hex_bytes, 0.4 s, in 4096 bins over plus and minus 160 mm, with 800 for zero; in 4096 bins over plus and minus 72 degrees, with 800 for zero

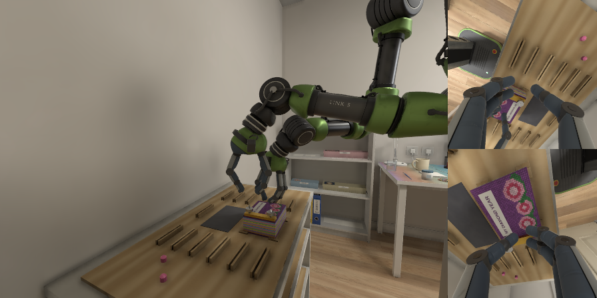R 141 239 653, -15 98 -11, 74 4 -67, 12, tips 0 -15 145, 12 14 147, -12 13 147. L 62 160 518, 1 100 -1, -99 1 13, 26, tips 0 22 146, 12 -21 147, -12 -21 146. Base. Camera 357, 0 11 99, 100 3 0

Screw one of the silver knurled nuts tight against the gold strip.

9A47007E78556EB6E8FC480081A7F18007E77F08007EB7F04E3667A6480680A9A4CB4800800800800800800800800800800800800
